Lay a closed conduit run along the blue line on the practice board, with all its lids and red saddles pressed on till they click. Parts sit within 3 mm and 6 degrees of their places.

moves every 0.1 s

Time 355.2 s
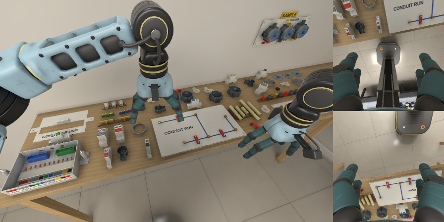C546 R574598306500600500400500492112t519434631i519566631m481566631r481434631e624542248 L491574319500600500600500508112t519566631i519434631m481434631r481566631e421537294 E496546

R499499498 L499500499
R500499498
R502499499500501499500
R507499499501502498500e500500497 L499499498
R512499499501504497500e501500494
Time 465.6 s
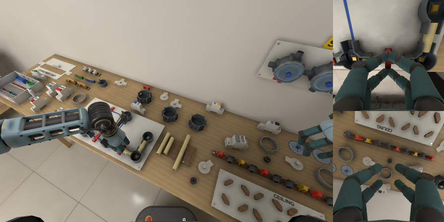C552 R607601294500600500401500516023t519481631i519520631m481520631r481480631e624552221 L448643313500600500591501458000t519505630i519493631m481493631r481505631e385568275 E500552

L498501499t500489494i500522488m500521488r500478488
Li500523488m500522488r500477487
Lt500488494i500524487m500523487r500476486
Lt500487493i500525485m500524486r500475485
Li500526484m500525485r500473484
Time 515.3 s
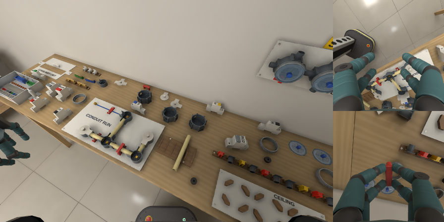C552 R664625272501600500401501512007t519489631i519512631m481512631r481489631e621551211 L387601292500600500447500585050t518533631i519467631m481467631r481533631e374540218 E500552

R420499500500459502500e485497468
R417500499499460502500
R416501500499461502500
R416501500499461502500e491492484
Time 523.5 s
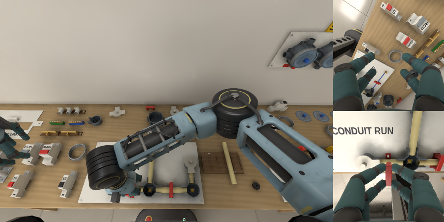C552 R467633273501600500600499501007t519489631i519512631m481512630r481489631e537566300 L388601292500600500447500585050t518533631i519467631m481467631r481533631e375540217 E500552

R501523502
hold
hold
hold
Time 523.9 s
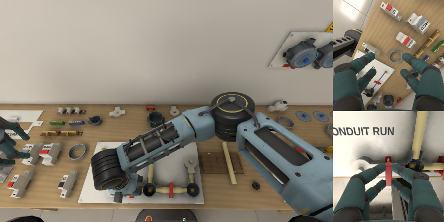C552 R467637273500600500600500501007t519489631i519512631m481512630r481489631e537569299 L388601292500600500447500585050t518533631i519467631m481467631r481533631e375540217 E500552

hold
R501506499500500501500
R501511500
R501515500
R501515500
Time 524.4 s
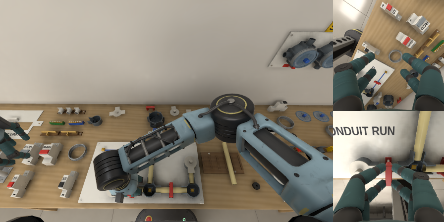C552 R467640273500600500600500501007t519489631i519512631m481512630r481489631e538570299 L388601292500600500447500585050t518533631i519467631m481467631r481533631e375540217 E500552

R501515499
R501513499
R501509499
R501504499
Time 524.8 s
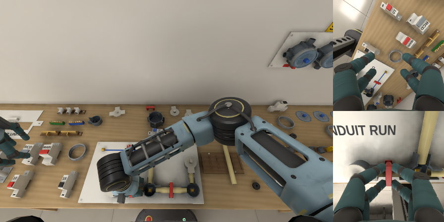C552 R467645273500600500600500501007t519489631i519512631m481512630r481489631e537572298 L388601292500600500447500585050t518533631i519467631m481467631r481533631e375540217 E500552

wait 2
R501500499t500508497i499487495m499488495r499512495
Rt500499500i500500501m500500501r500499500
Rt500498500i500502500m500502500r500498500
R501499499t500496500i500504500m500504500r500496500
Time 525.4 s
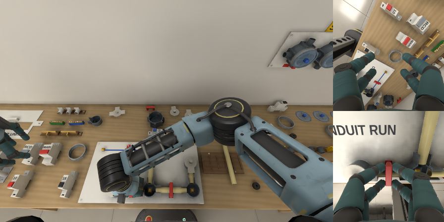C552 R467645273500600500600500501011t519487631i519514632m481514631r481486631e537572298 L388601292500600500447500585050t518533631i519467631m481467631r481533631e375540217 E500552

R502493499500501501500t500495500i500505499m500505499r500495500
R502488498t500495500m500505500
R502488499t499497500i500501499m500502500r500498500
hold
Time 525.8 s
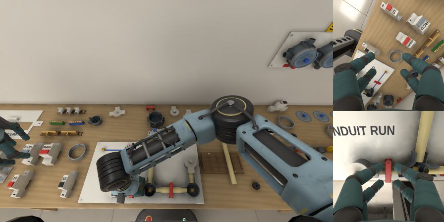C552 R467642273499600500600501500020t519482631i519518631m481518631r481482631e538571299 L388601292500600500447500585050t518533631i519467631m481467631r481533631e375540217 E500552

R501497499501500500500
hold
hold
hold
Rt500506500i500496500m500496500r500505500
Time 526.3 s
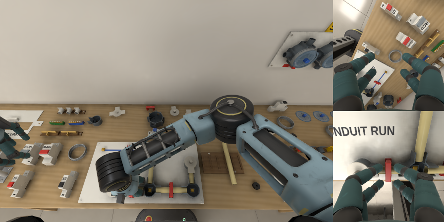C552 R467642273499600501600501500019t518482631i519518631m481518631r481482631e538571299 L388601292500600500447500585050t518533631i519467631m481467631r481533631e375540217 E500552

hold
Rt500506500i500496500m500496500r500505500
Rt500506500i500496500m500496500r500505500
Rt500506500i500496500m500496500r500505500
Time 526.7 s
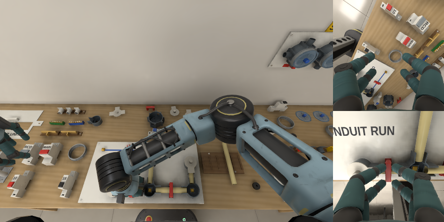C552 R467642273499600501600501500009t518488631i519514631m481514631r481487631e538571299 L388601292500600500447500585050t518533631i519467631m481467631r481533631e375540217 E500552

Rt500506500i500496500m500496500r500505500
Rt500505500i500496501m500496501r500505500
Ri500496501m500496501r500505500
R501502499i500495500m500495500
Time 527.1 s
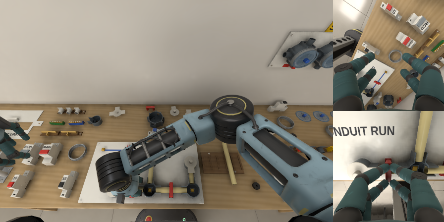C552 R467642273499600501600501500000t518495632i519509632m481509632r481494631e538571299 L388601292500600500447500585050t518533631i519467631m481467631r481533631e375540217 E500552

R501506499499500499500t500504498i500495498m500495498r500505498
R501509499t500506498i500493497m500494497r500506497
R502511499t500508497i500491496m500491496r500509496
R503513499i500491496
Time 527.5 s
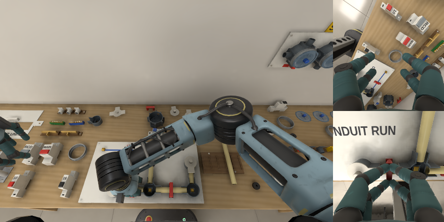C552 R466642274499600500600501500000t518496631i519508632m481508631r481495631e537571299 L388601292500600500447500585050t518533631i519467631m481467631r481533631e375540217 E500552

R503514499
R503514499
hold
R504512499
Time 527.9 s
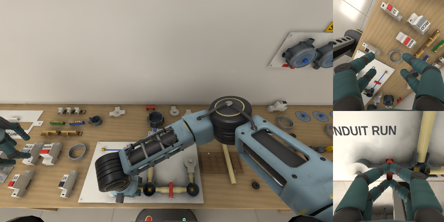C552 R466643274499600501600501500000t518496631i519509631m481508631r481496631e537571299 L388601293500600500447500585050t518533631i519467631m481467631r481533631e375540218 E500552

R504509499
R504506499
R504503499
R504501499
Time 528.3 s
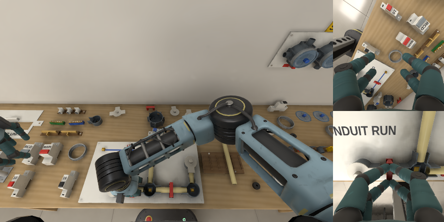C552 R466642273499600501600501500000t518496631i519508631m481508631r481496631e538571299 L388601292500600500447500585050t518533631i519467631m481467631r481533631e375540218 E500552

hold
hold
hold
R503491499t500505497i500493497m500494497r500506497 L507505514500504500500
R503480499t500497499i500500499m500501499r500498499 L513512532500509500500
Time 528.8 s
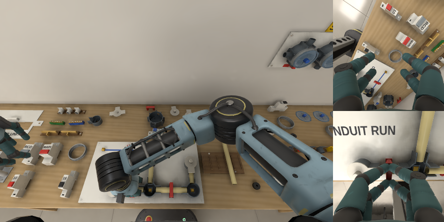C552 R467642273499600500600501500000t518495632i519508631m481507631r481495631e538571299 L388601293500600500447500585050t518533631i519467631m481467631r481533631e375541218 E500552

R507467500t500488500i500508500m500509500r500489500 L519520552500514500500
R512460502t500486500i500511500m500511500r500486500 L523526564500516500500
R525460503500503500500 L525528571501518500500
R539464504500508500500 L527529573501519501500
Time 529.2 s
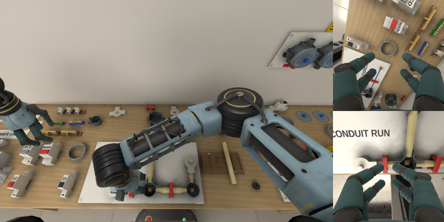C552 R470630274499600500600501499018t518483631i519516631m481517631r481484631e542566301 L394609313501600499463501593050t518533631i519467631m481467631r481533631e372550240 E500552

R549472505500522499500 L528529573502520501500
R554480506500536499500 L529529572502520501500e527533573
R563484507500544499500 L527531569502521501500e533527568
R571486509500546499500 L524533563501520501500
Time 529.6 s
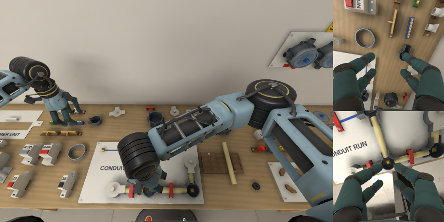C552 R487622276499600500594501466021t518481631i519519631m481519631r481481631e559563304 L403619337501600499485501599050t518533631i519467631m481467631r481533631e379562265 E500552

R578486511499545499500 L519535550502515501500
R579486515499545499500 L514534535502508501500
R576487523499545499500 L508524519
R572486532500544499500 L504513507
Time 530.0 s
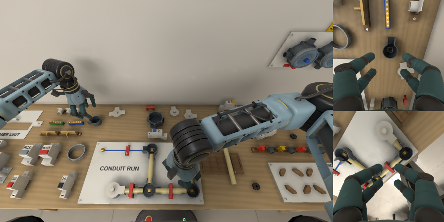C552 R512617281498600500565501424022t518481631i519519631m481519631r481481631e587560297 L407630351501600499498501600050t518533631i519467631m481467631r481533631e388568277 E500552

R570487538500543498500
R571487539500541498500
R574488535499538499500
R577489528500536499500
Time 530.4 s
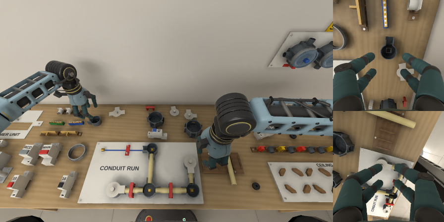C552 R535613295499600500523500403022t518481631i519519631m481519631r481481631e611556279 L408632352500600500498500600050t518533631i519467631m481467631r481533631e389568278 E500552

R580489517500535499500
R581489507500535499500 L500499499
R582488497500536499500
R581488488500538499500
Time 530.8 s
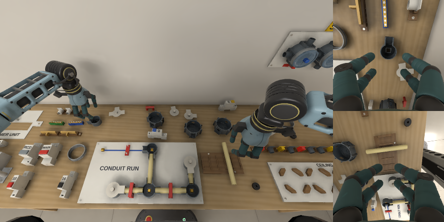C552 R561609299499600500483500401022t518481631i519519631m481519631r481481631e624553254 L407632352500600500498500600050t518533631i519467631m481467631r481533631e388568278 E500552

R579487480500540499500
R578487476500542499500e501494419
R578486480499544499500e495498432
R577486489499543499500e493502450
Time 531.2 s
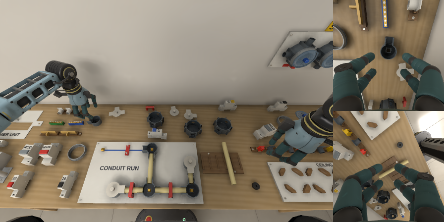C552 R588605294499600501440500420022t518481631i519519631m481519631r481481631e626550226 L407632352500600500498500600050t518533631i519467631m481467631r481533631e389568278 E500552

R568488497499538499500
R556491502500531499500
R536494502500520499500
hold
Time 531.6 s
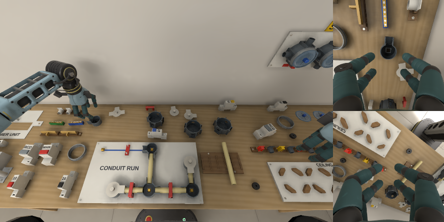C552 R607601294499600500414499448022t518481631i519519631m481519631r481481631e624550218 L407632352500600500498500600050t518533631i519467631m481467631r481533631e388568278 E500552

hold
hold
hold
hold
hold
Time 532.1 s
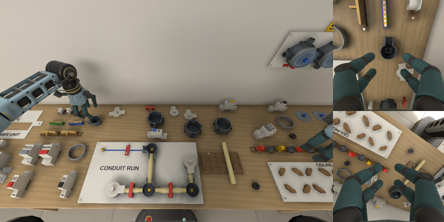C552 R609601294499600500413500451022t518481631i519519631m481519631r481481631e624550218 L407632352500600500498500600050t518533631i519467631m481467631r481533631e388568278 E500552

hold
L501499499
hold
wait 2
L499515498500502500500
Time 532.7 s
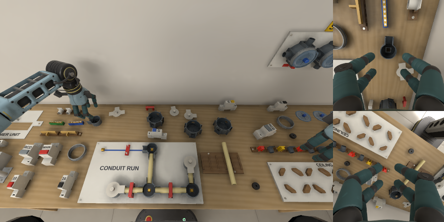C552 R609601294499600500413500451022t518481631i519519631m481519631r481481631e624550218 L408632352500600500498500600050t518533631i519467631m481467631r481533631e389568278 E500552

L499531498500504500500
L499542498499504500500
R499500500 L500542499500503500500
L499536499
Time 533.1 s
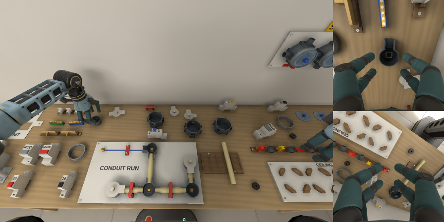C552 R609601294499600500413500451022t518481631i519519631m481519631r481481631e624550218 L408643352500600499502501600050t518533631i519467631m481467631r481533631e391572279 E500552

L500529499
L499517499
L500508498
hold
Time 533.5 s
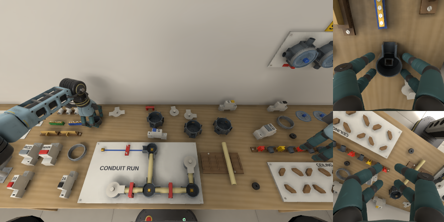C552 R609601294499600500413500451022t518481631i519519631m481519631r481481631e624550218 L407651352500600500503501600050t518533631i519467631m481467631r481533631e393575280 E500552

L500500499
hold
hold
Lt501495500i500505500m500505500r500495500
hold
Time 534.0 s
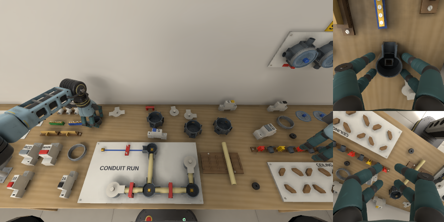C552 R609601294499600500413500451022t518481631i519519631m481519631r481481631e624550218 L408651352500600500503500600046t519531632i519469631m481469631r481531631e393575280 E500552

L499499500t500494500i500505500m500505500r500495500
Lt500494500i500505500m500505500r500495500
Lt500494500i500505500m500505500r500495500
Lt500494500i500505500m500505500r500495500
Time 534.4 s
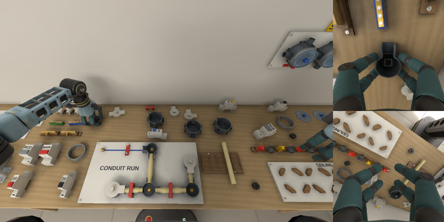C552 R609601294499600500413500451022t518481631i519519631m481519631r481481631e624550218 L407651352500600500503500600035t519525632i519473631m481474631r481526631e393575280 E500552

Lt500499499i500499500m500501500r500495500
Lt500496499i500505499m500505499r500496499
Lt500490497i500515496m500515496r500487497
Lt500487496i500520494m500520494r500483495
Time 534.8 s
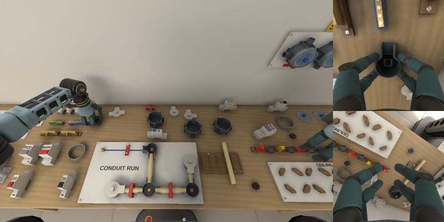C552 R609601294499600500413500451022t518481631i519519631m481519631r481481631e624550218 L407651352500600500503500600033t519523631i519474631m481475631r481523631e393575280 E500552

L500495499
L500485499
L500474498
L501465497
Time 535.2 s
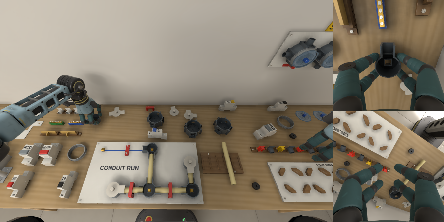C552 R609601294499600500413500451022t518481631i519519631m481519631r481481631e624550218 L407646352500600500503500600032t519523631i519475631m481475631r481523631e392574279 E500552

L503457491
L507450483t499487496i500520494m500520493r500482494
L510453477499509500500t499485495i500523492m500523491r500480492
L510466478499525500500t499484494i500525491m500525490r500478491
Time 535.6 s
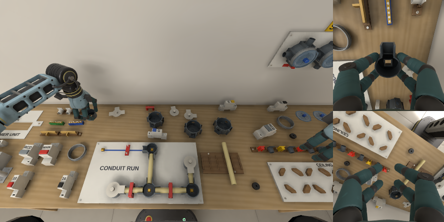C552 R609601294499600500413500451022t518481631i519519631m481519631r481481631e624550218 L409632348500600501505500600032t519523631i519475631m481476631r481523631e386568275 E500552

L509480481499541500500
L507489484499551500500
L506493485500555500500
L507495484500557500500
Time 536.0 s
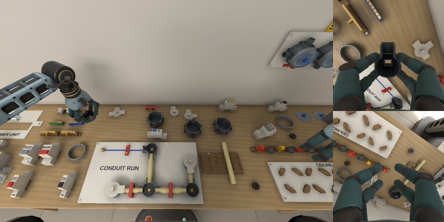C552 R609601294499600500413500451022t518481631i519519631m481519631r481481631e624550218 L413626342499600500561500579031t519522630i519475631m481476631r481522630e383566272 E500552

L508496482500557500500
L509496480499557500500
L510497478499557500500
L511498477499557500500
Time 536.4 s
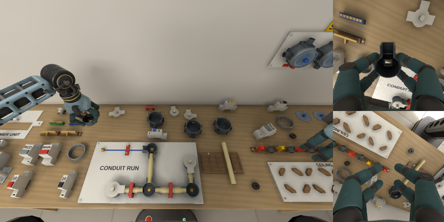C552 R609601294499600500413500451022t518481631i519519631m481519631r481481631e624550219 L415625337499600500594501533031t519522630i519475631m481476631r481522630e381565268 E500552

R500499499 L511499476500558499500
L511500476500558499500
L510501476499557500500
L510502478499557500500
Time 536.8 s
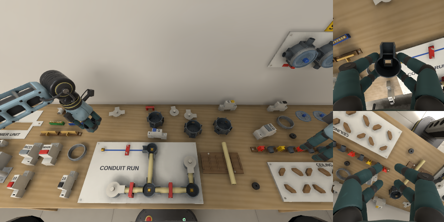C552 R609601294499600500413500451022t518481631i519519631m481519631r481481631e624550219 L419625328500600501591501459031t519522630i519475631m481476631r481522630e378563264 E500552

L509502480499557500500
L508502482500557500500
L507503484500557500500e497495495
L507503485500557500500
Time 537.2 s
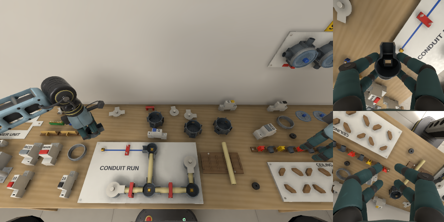C552 R609601294499600500413500451022t518481631i519519631m481519631r481481631e624550219 L422626322500600501547501411031t519522630i519475631m481476631r481522630e377562261 E500552

L508507483499552500500
L510513478499542500500
L511522477499528500500
L509531479
